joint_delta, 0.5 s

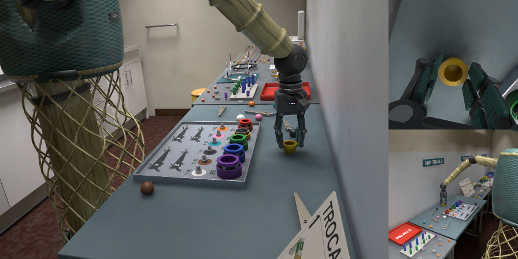R joints 100 22 33 75 -59 -45 109, 865 -224 46, 0 0 -100, -97 -26 0, 43. Torso joints 820. Base. Camera 919 -1125 431, -34 87 -35, 94 33 -9

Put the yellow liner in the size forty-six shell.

R559511489583483503549490 B500500500
